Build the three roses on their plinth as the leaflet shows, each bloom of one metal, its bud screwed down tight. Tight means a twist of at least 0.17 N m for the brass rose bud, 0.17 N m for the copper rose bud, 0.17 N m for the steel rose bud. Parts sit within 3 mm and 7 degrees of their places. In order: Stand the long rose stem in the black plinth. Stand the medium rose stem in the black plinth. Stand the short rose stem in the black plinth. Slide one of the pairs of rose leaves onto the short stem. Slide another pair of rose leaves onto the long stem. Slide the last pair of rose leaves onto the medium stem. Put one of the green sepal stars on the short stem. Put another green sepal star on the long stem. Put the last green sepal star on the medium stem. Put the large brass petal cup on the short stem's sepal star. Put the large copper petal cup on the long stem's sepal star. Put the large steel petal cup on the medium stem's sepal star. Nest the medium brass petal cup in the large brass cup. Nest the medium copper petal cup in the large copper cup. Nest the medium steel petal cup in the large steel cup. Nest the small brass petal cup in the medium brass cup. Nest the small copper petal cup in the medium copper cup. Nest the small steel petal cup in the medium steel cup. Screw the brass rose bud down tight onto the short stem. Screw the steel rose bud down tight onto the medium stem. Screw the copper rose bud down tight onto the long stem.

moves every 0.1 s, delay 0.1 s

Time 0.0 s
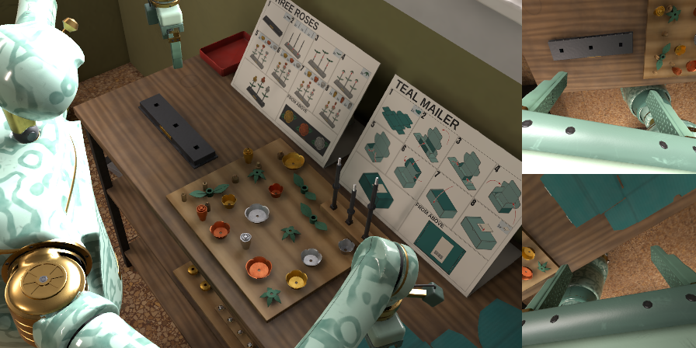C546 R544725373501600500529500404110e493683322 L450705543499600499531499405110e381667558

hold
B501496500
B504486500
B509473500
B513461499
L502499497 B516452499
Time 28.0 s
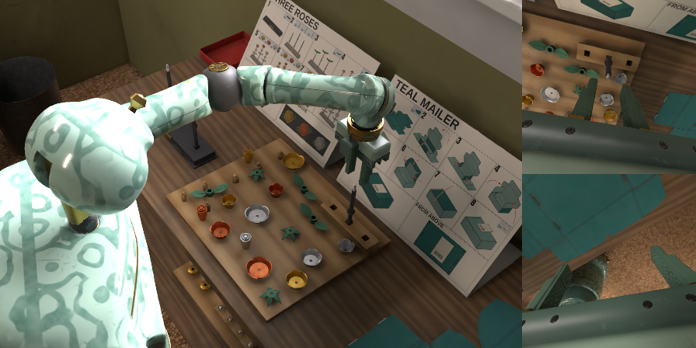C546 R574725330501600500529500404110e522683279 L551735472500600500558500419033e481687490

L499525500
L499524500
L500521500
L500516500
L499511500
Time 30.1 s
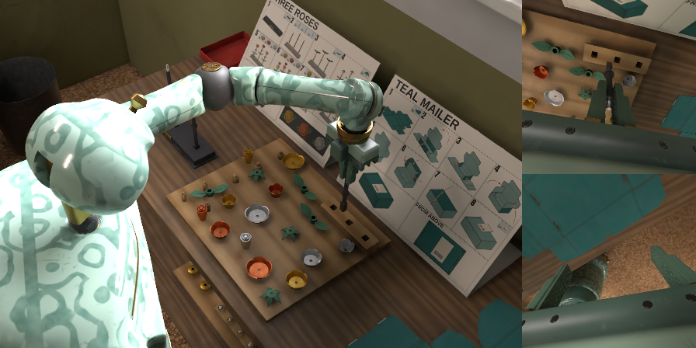C546 R574726330500600500529500404110e522683279 L545737477500600500558500419009e475689496

L462480534e463493526
L462483535
L462486536
L462487537
L462489538
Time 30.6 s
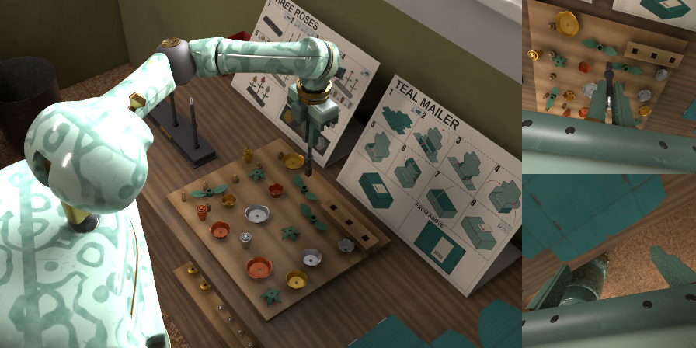C546 R574725330500600500529500404110e522683279 L525727494500600500558500419009e455685510

L461491539
L461493539
L462495540
L462497539
L462498538
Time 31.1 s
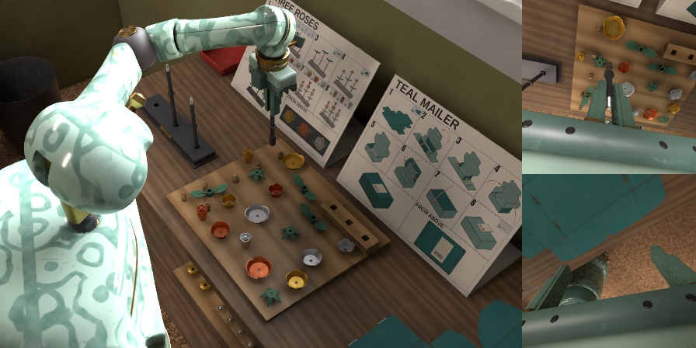C546 R574725330500600500529500404110e522683279 L505723515500600500558500419009e434682516

L461499538
L461501539
L461503539
L462504537
L461506536
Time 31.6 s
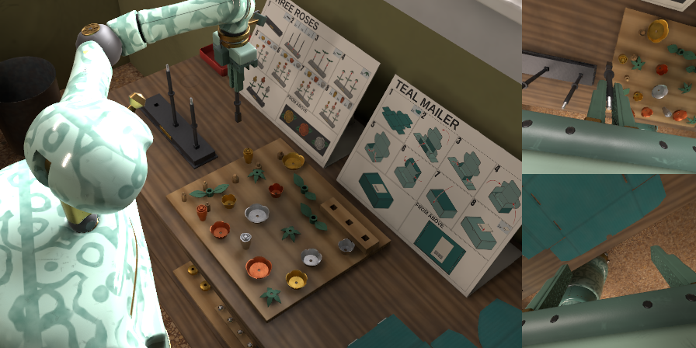C546 R574725330501600500529500404110e522683279 L484724536500600499558500419009e416681517

L461507536
L460508535
L460509535
L459511534
L459513532
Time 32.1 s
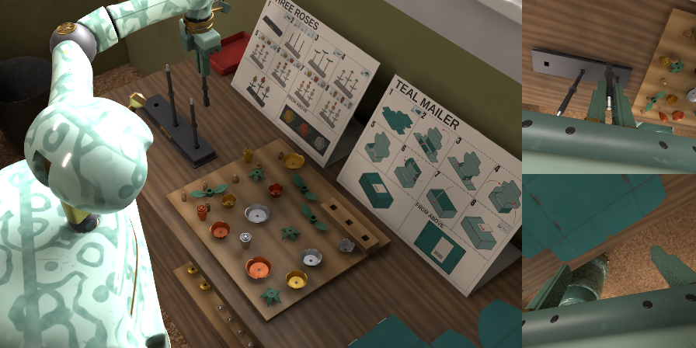C546 R574725330501600500529500404110e522683279 L463728556500600499558500419009e404679515

L459515531501499500500
L459516529
L458518527
L457520524
L462519520
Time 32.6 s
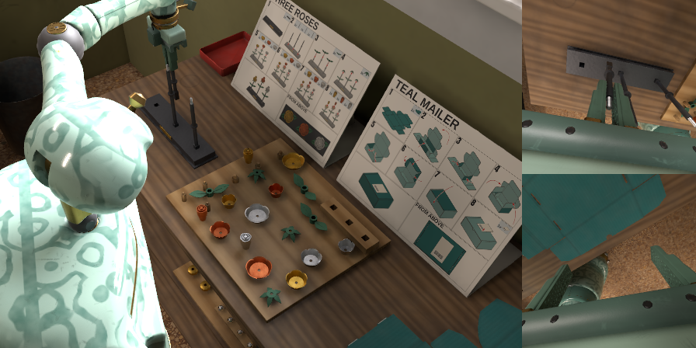C546 R574725330501600500529500404110e522683279 L441737572500600500559500419009e399679513

L470515513
L481510507
hold
L498500500
hold
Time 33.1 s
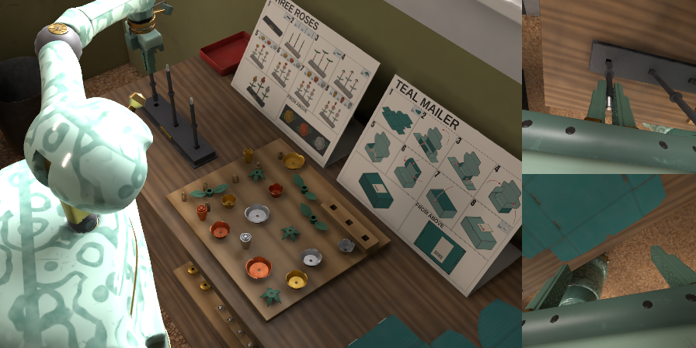C546 R574725330501600500529500404110e522683279 L427744579500600500559500419009e398679513

hold
L500502500499499500500
L500504500
L500504501
L500504501
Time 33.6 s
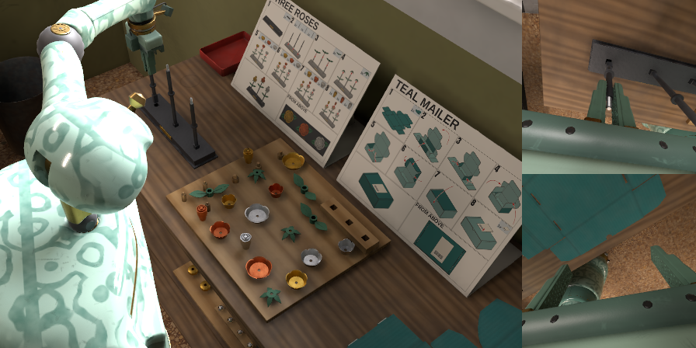C546 R574725330501600500529500404110e522683279 L427745579500600499560500420009e399679513

L500504500
L499504499
L499504499
L500505500
L500507500
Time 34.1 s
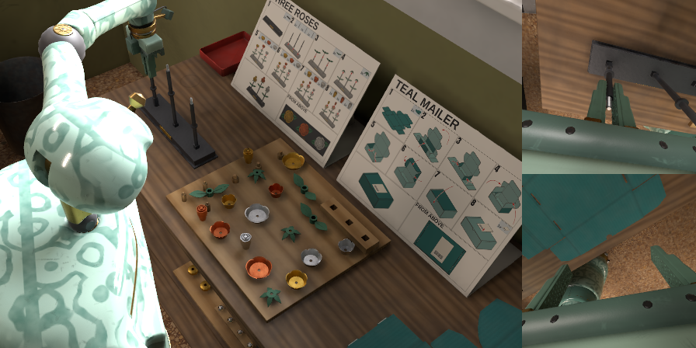C546 R574725330501600500529500404110e522683279 L427748579500600500560500420009e399680514

L500508500
L499508500
L499507499
L500504499
hold
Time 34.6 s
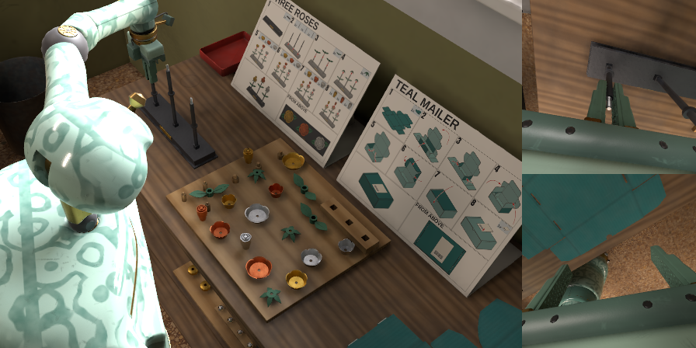C546 R574725330501600500529500404110e522683279 L427752579500600500560500420009e401681514

L500500500
hold
hold
L500500500500500500527
hold
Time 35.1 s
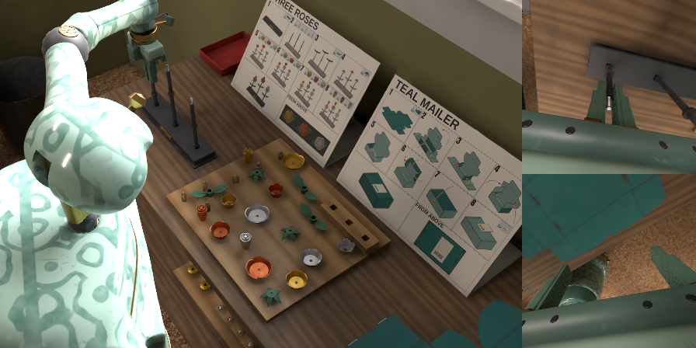C546 R574725330501600500529500404110e522683279 L427752579500600500560500420009e401681514

hold
hold
L499497499
L499486499
L499474500
L499469500500501500500
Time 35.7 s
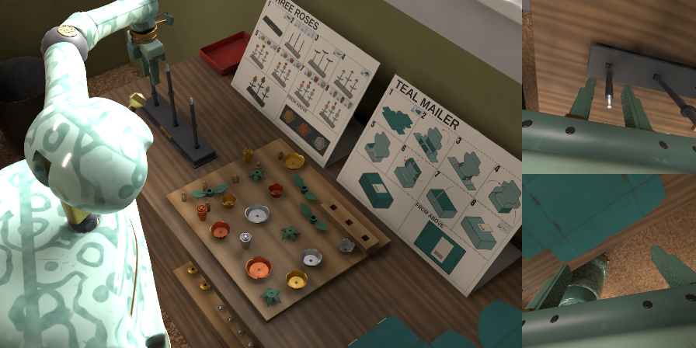C546 R574725330501600500529500404110e522683279 L427750579500600499560500420036e400680514

L503470499500504500500
L514474497500510500500
L527478493500515500500
L539483487500518500500
L546486481500519500500
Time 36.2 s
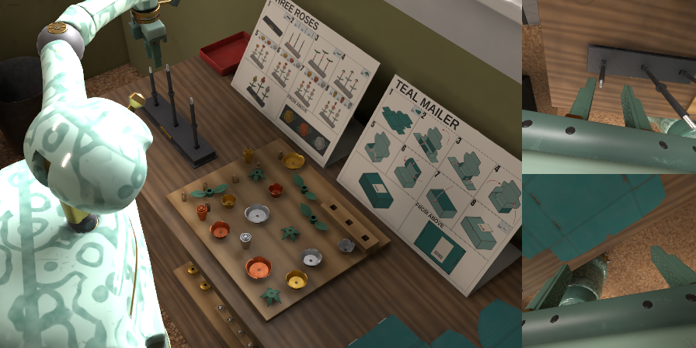C546 R574725330501600500529500404110e522683279 L433735578500600500548500412036e400678514

L548491475500519501500
L548497472499518500500
L546502470499518500500
L545505467500519500500
L543507466500519500500
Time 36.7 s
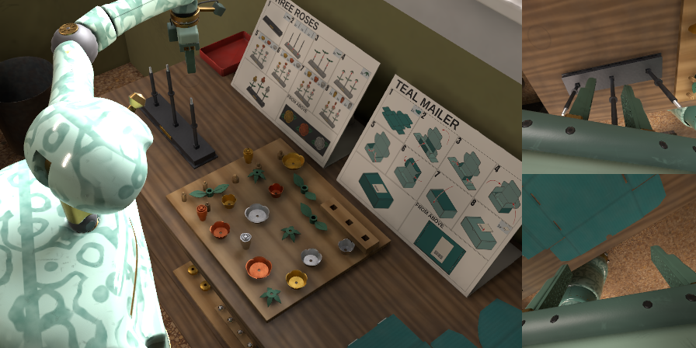C546 R574725330501600500529500404110e522683279 L459732564499600500515500401036e406680515

L541510465500518500500
L541513464499518499500
L540514464499519499500e521504503
L538515463500519500500
L538516463500518500500
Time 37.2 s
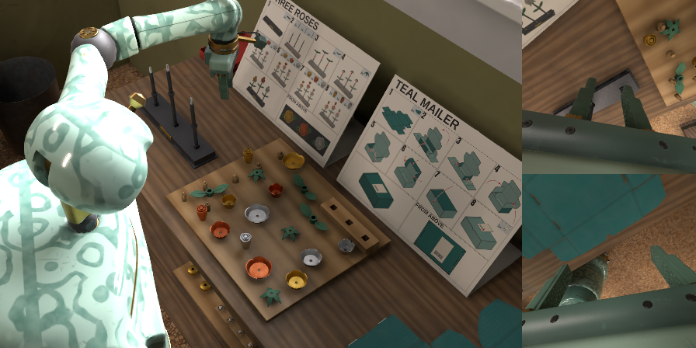C546 R574725330501600500529500404110e522683279 L481738545499600500480500402036e415684517

L537519462500518500500
L536519463500518499500
L535520463500519499500
L535521463499519500500
L536522463500519500500
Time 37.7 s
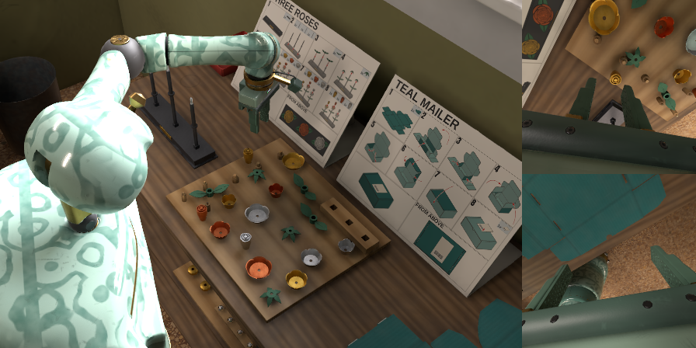C546 R574725330501600500529500404110e522683279 L501748525499600500448500415036e430689516

L535523463500518500500
L535523463500518499500
L534523466500519499500
L528519473500519499500
L521514480500517500500
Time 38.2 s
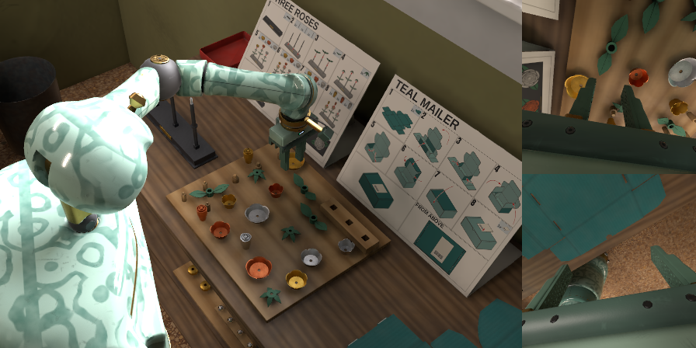C546 R574725330501600500529500404110e522683279 L520761506499600500421499438036e449698510

L511507490500510500500
L503501497500503499500
hold
hold
hold
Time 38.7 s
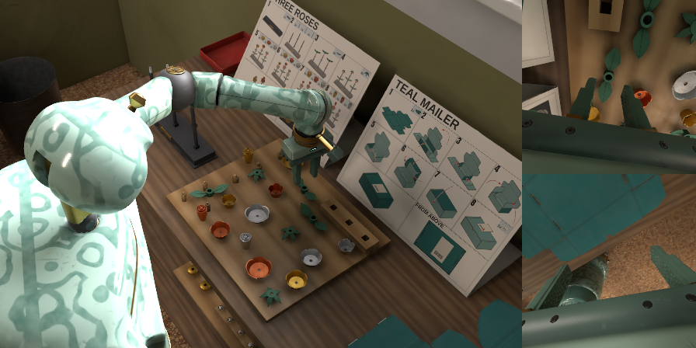C546 R574725330501600500529500404110e522683279 L526765500500600500412500452036e455701507

L500507500
L500515500
L500518500501501500500e502506497
L499517500e502504498
L499514500
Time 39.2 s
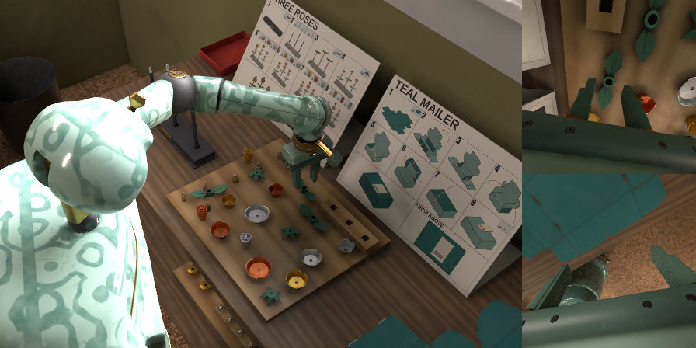C546 R574725330500600500529500404110e522683279 L526770500500600500412500452036e456703506

L500510500
L500505500
hold
hold
hold
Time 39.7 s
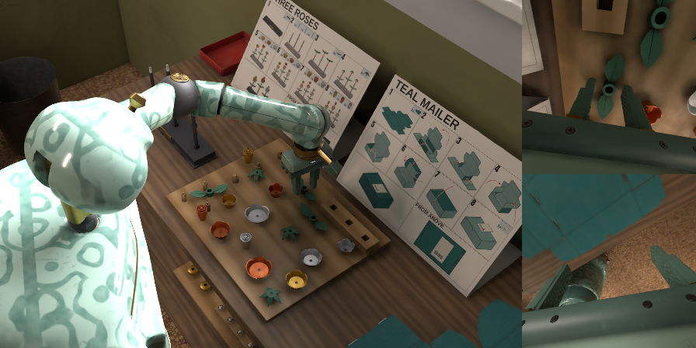C546 R574725330501600500529500404110e522683279 L526775500500600501412500452036e456705505

hold
L499499500500500500464
hold
hold
L500500500
L500494500
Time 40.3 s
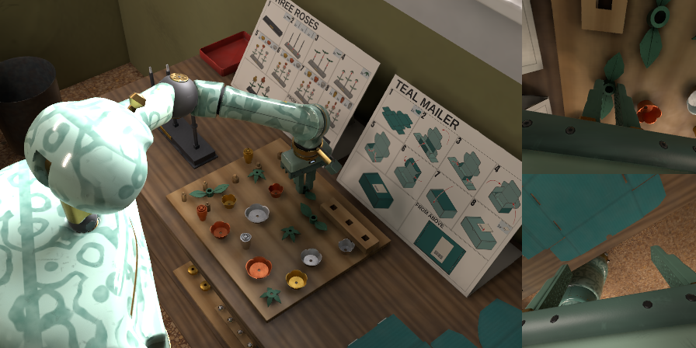C546 R574725330501600500529500404110e522683279 L526775500500600501412500452017e456705505

L500482499
L498475501500499500500
L495475503499497500500
L488475509499496500500
L480473517500495500500
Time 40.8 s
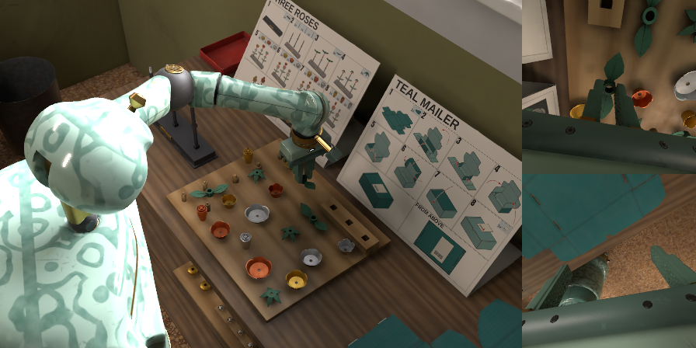C546 R574725330500600500529500404110e522683279 L525765501500600500413500450017e454701507

L472471524500494500500
L468472528500493500500
L465474532499493501500
L464477534499494501500
L464479534500494500500
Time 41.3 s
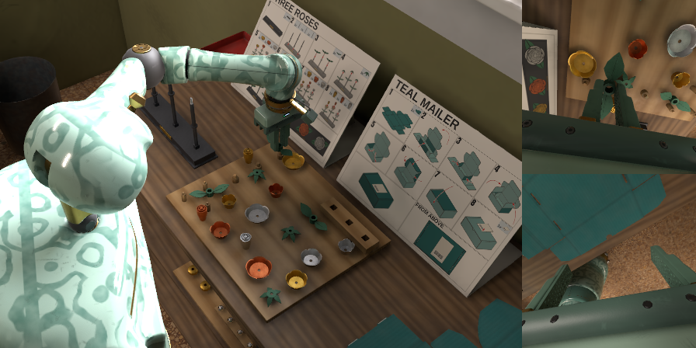C546 R574725330500600500529500404110e522683279 L509750516500600500420500440017e439693514

L464480535500493500500
L464482535500493501500
L464485536500494501500
L463486537500494500500
L463488536500493500500
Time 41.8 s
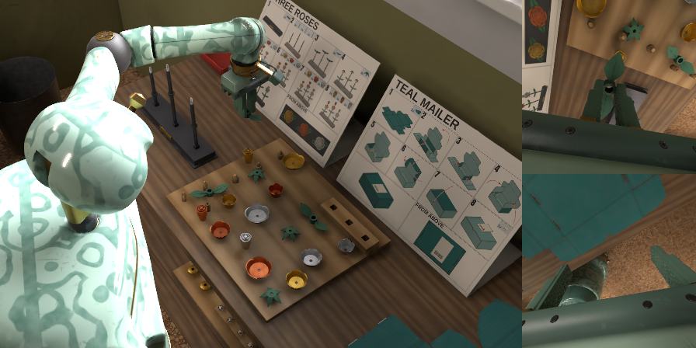C546 R574725330500600500529500404110e522683279 L490741535500600500427500431017e421686517

L462489536500493500500
L462490536500494500500
L461491536500494500500
L461493535500493500500
L461495535501493500500
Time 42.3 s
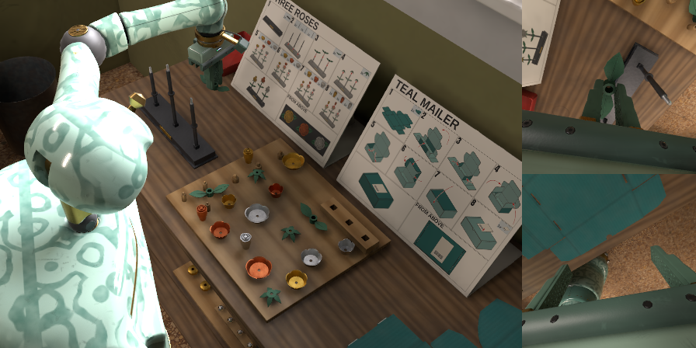C546 R574725330501600500529500404110e522683279 L469736554500600499436500423017e409682516

L461496534501494501500
L460497533500494501500
L459499533500493500500
L457500532501493500500
L456502529501494500500
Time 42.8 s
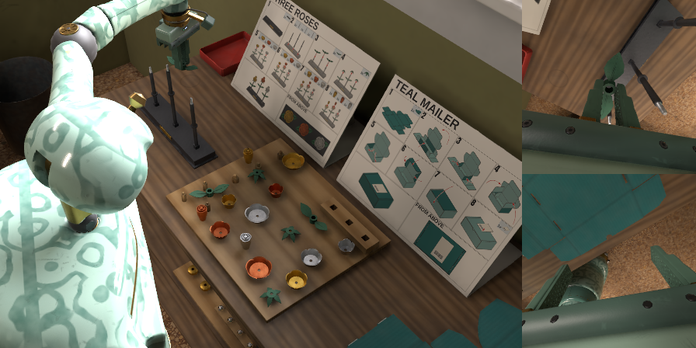C546 R574725330501600500529500404110e522683279 L448734573500600499447499415017e405680515

L461503524501494500500
L468503517501493501500
L480503510501495501500
L492501504
L498500501500499500500
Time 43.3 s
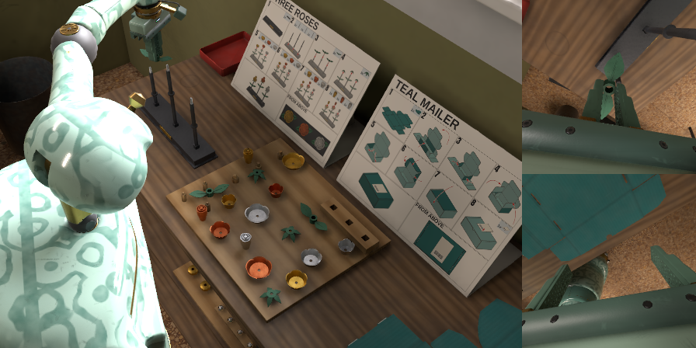C546 R574725330501600500529500404110e522683279 L431736583500600500455500411017e405680515

hold
hold
L500499499
hold
hold
L495502496
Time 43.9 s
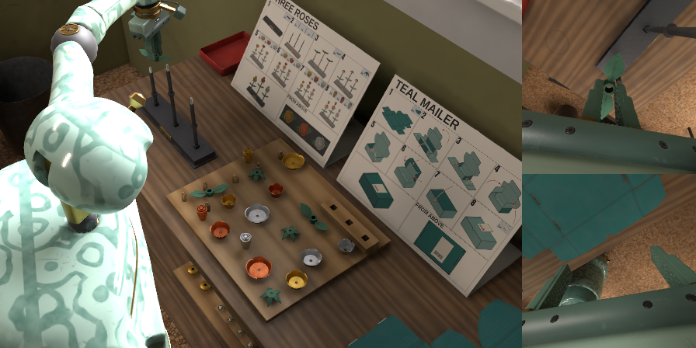C546 R574725330501600500529500404110e522683279 L431736583500600500456500410017e405680515

L490504491500501501500
L490504491
L493504493
L496505496
L498505499
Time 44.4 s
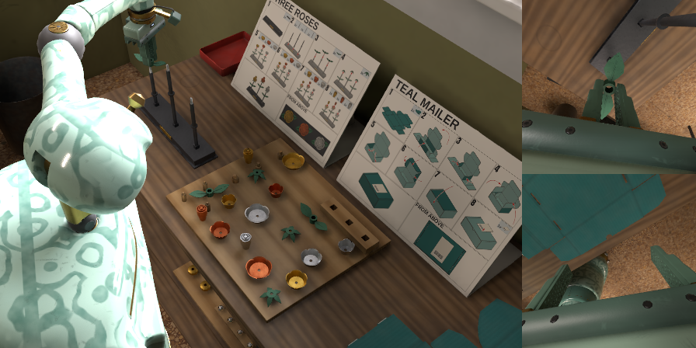C546 R574725330501600500529500404110e522683279 L428738579499600500455500411017e399678513

L500504500
L500505500
L500507500
L500508500
L500509499
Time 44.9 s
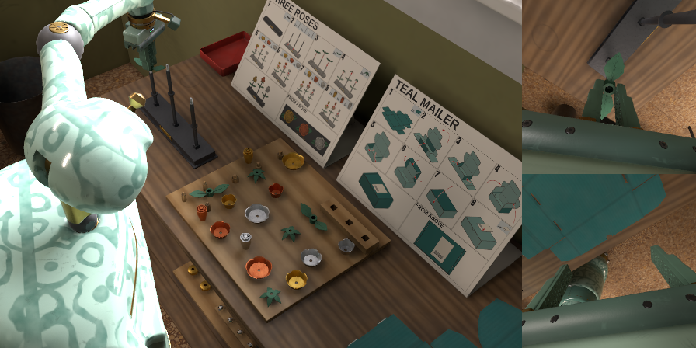C546 R574725330501600500529500404110e522683279 L428741579499600500455500411017e399678513

L500509499
L499505500
hold
hold
hold
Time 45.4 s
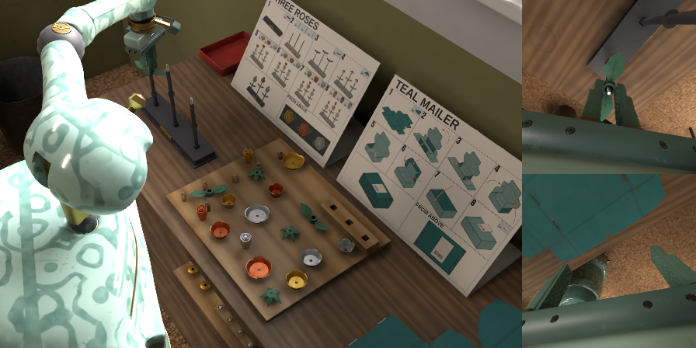C546 R574725330501600500529500404110e522683279 L427744579499600500455500411017e399679514

hold
L500500500
L500497500
L499497500498500497500
L498497500497500495500
L498499500497500494500
L499500500498500495500
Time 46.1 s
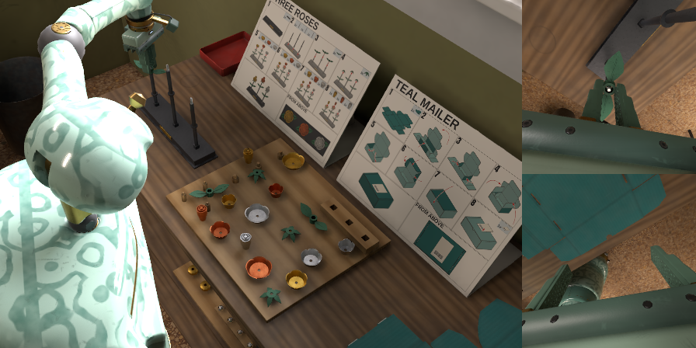C546 R574725330501600500529500404110e522683279 L427743579503600498455499411017e399679514

L500502500
L499504500
L500504499
hold
hold
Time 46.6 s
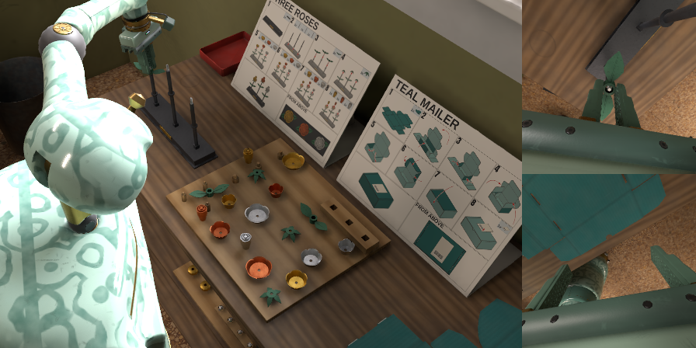C546 R574725329501600500529500404110e522683279 L427744579508600496455500411017e400679514

hold
L499499500
L500497500
L500497500
L501498499
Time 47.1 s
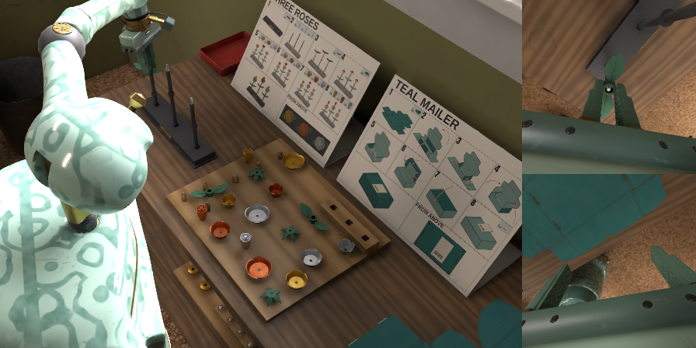C546 R574725330501600500529500404110e522683279 L427743579507600496455499411017e399679514

L501498499
L501499499
L500503499
L500505499
L500504500
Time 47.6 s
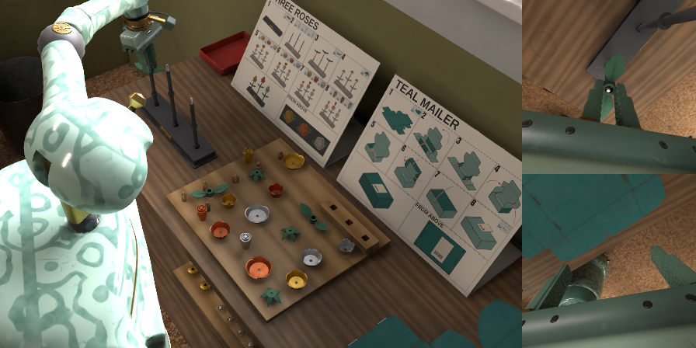C546 R574725330501600500529500404110e522683279 L427744579507600496455499411017e399679514

hold
hold
L500500500
L500497500
L499497500
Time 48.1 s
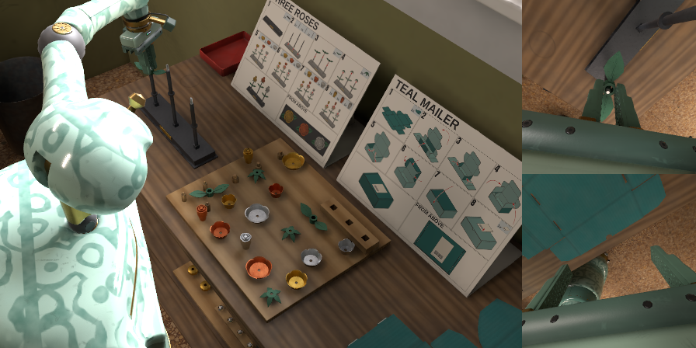C546 R574725330500600500529500404110e522683279 L427744579507600496455500411017e399679514

L498497500501500502500
hold
L499500501500500502500
L499503501
L500506500
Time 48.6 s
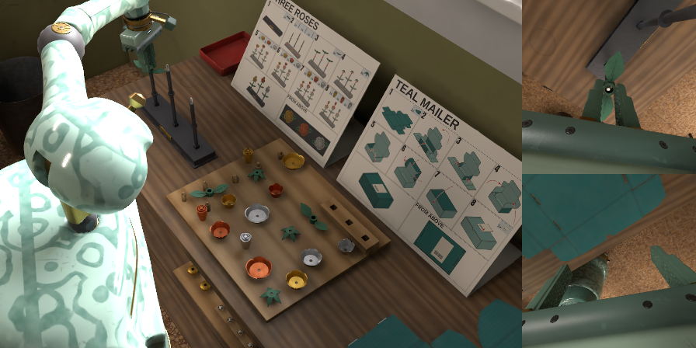C546 R574725330501600500529500404110e522683279 L427743579505600496455499411017e400679514

hold
hold
hold
L500499500
L500497500
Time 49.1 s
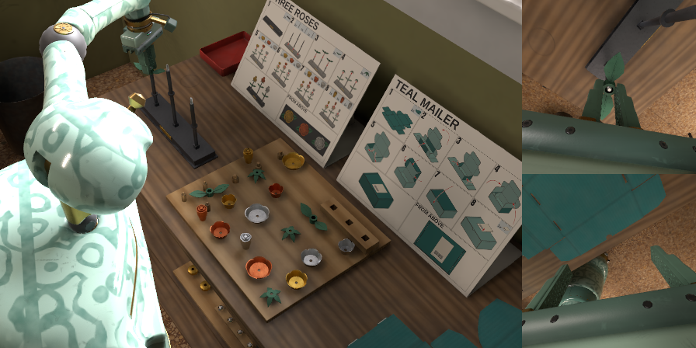C546 R574725330501600500529500404110e522683279 L427744579505600496455499411017e400679514

L500497500501500501500
L500498499501500502500
L501499498
L501500499500500501500
L500502500500500501500
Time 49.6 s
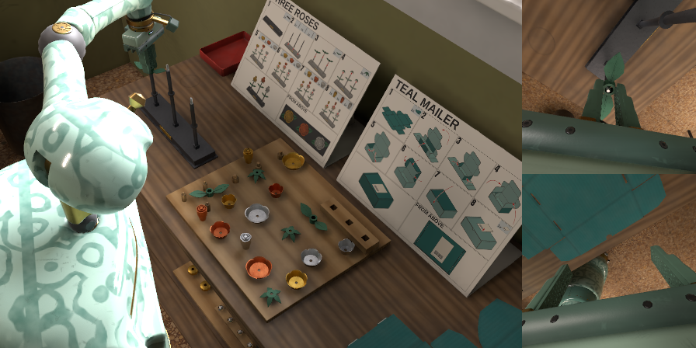C546 R574725330501600500529500404110e522683279 L427743579502600497455499411017e400679514

L500505500
hold
hold
hold
L500500500
L500497500
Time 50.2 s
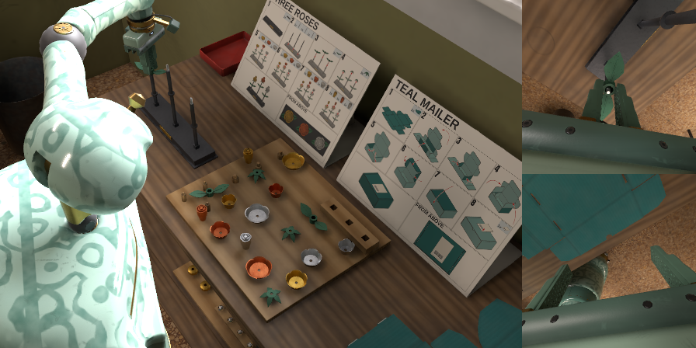C546 R574725330501600500529500404110e522683279 L428744579502600497455498411017e400679514

L499496500
L498497500
hold
L499500501
L499503501
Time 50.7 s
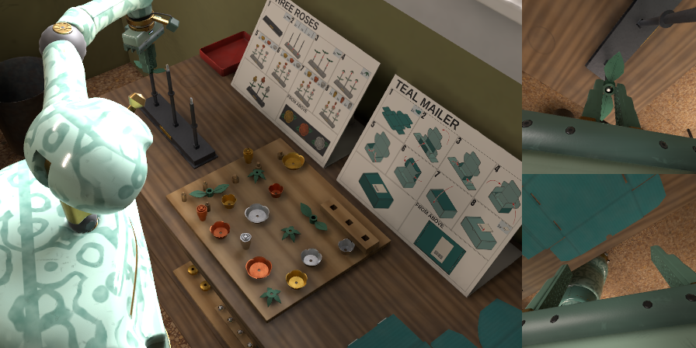C546 R574725330501600500529500404110e522683279 L427743579502600497455498411017e400679514

L500505500
L500504499
hold
hold
hold
L499509500
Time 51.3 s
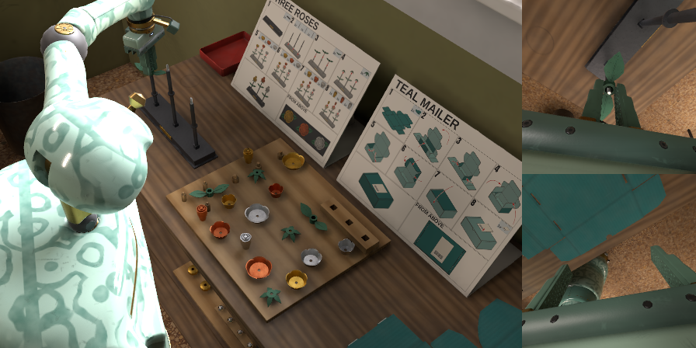C546 R574725330501600500529500404110e522683279 L427745579502600497455498411017e400679514

L500519500
L501525500
L500526500
L499523500
L500519500
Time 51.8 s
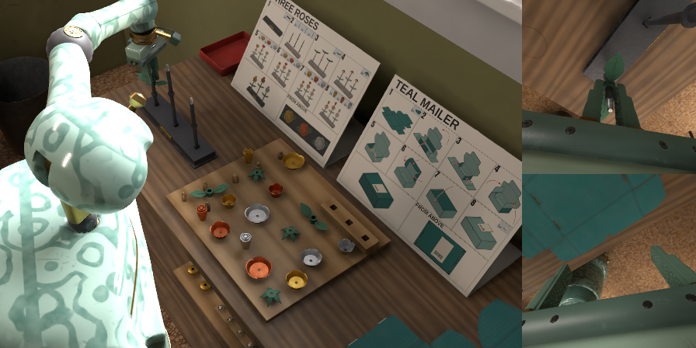C546 R574725330501600500529500404110e522683279 L427755579502600497455498411017e403682515

L500513500
L500508500
hold
L499501499
hold
